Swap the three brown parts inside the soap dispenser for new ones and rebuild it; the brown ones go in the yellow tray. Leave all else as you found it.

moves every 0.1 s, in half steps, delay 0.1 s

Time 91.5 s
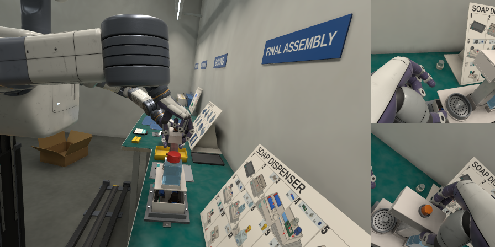C514 R499552424500600500600500508036t515521624i524572625m507573626r490543556l478542551e483496339 L497570456505567426400500493028t515483624i515424625m506456574r490459565l479460559e418529554

R501496470 L504508480508510497500
R500496450 L507512466515518493500t500499500i500501500
R501496442 L510514459519524492500t501488498i501512498m500500498r500500499l500500499
R501496444 L510516459521526490500t500498500i500503500m499500500r500501500l500501500
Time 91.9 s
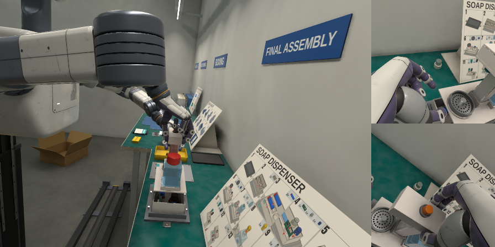C514 R499552418500600500600500508036t515521624i524572625m507573626r490543556l478542551e480496331 L498572452502571430400503501022t515479624i516427625m506456574r490459565l479460559e424531551

R502496450 L509516461521528488500t501487497i501513497m500500498r500500499l500500499
R500496450 L507514462521530488500t500504501i499495501m500500501r500500501l500500501
R500496450t504529491i498485496m499486495 L507514466521532488500
R501496448 L507512466523532488500
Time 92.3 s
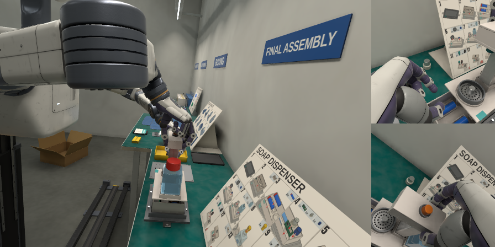C514 R499551407500600500600500508036t515521624i524572625m507573626r490543556l478542551e475497320 L499575445495581441403509522013t516472623i516433625m506457573r490460565l478461559e434531547

R501496448 L507512464523530488500
R501496448 L507510464523530488500e551484472
R500496450t503531490i498484496 L507512466523530488500e549484472
R500496450 L507512468523532488500e549484468
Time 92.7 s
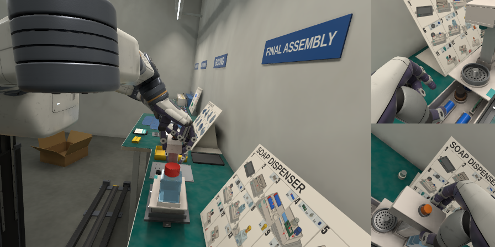C514 R500551397500600500600500508036t516521624i524572625m506572625r490543556l478542551e469498310 L501578438491590457411512544019t515477624i515429625m506457574r490460566l478461560e443528541

R500498450 L505514466521532488500e547486466
R500496450 L505512466521530488500
R503496448 L505512464523530488500
R503496448 L505514464523530488500
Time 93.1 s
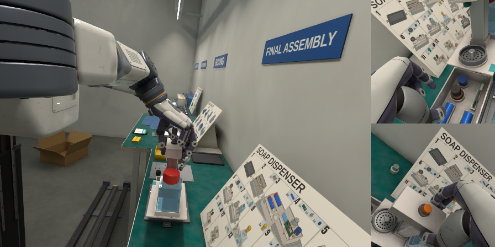C514 R500551387500600500600500508036t516521624i523572625m506572625r490543556l478542551e461499301 L502581432491596473423511563019t515477624i515429625m506457574r490460566l478461560e453526534

R500496450 L507514462521530488500
R500496450 L505516462521530488500
R500496450 L506516460521530488500
R500496450 L506518460521526490500
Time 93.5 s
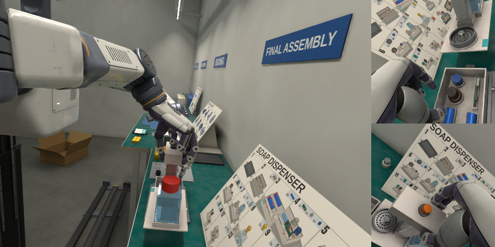C514 R500550377500600500600500508036t516521624i523572625m506572625r490543556l478542551e451501293 L503584425495599489439506579019t515477624i515429625m506457574r490460566l478461560e461524524

R501496448e449504465 L505516462517520491500
R500496454e454504472 L505512470511514493500
R500496472e473502486 L501506484504508496500
Rt502531490i499484496m499486495e490500495
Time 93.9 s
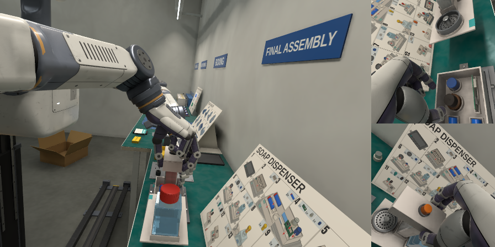C514 R500550367500600500600500508036t516521624i523572625m506572625r490543556l478542551e443502287 L505588419500600500450500587019t515477624i515429625m506457574r490460566l478461560e467523517

hold
L500500502500500500500
hold
hold
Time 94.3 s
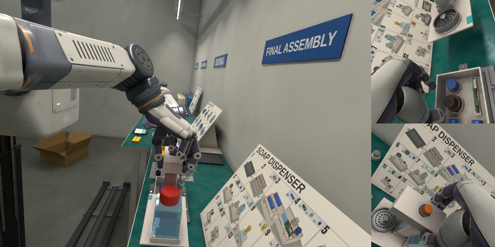C514 R500550367500600500600500508036t516521624i524572625m506572625r490543556l478542551e443502287 L505588419500600500451500587019t515477624i515429625m506457574r490460566l478461560e467524517

hold
hold
hold
hold
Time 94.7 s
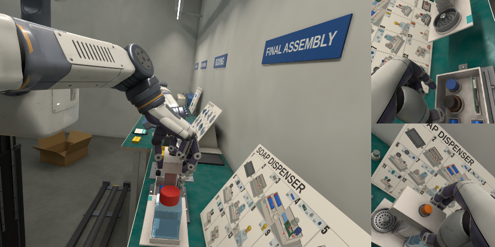C514 R500550367500600500600500508036t515521624i524572625m506572625r490543556l478542551e443502287 L504588419500600500451500587019t515477624i515429625m506457574r490460566l478461560e467524517

hold
hold
Rt501530490m500486495 L498518500
L498538502
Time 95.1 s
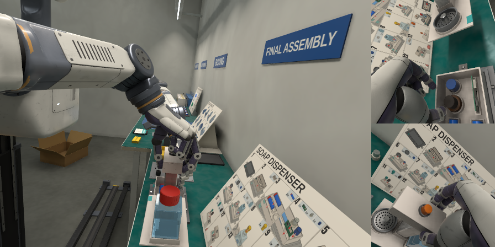C514 R500550367500600500600500508036t515521624i524572625m506572625r490543556l478542551e443502287 L504588419500600500451500587019t515477624i515429625m506457574r490460566l478461560e467524517

L496546502
L498538500e498516496
L498530500e501510494
L498524500
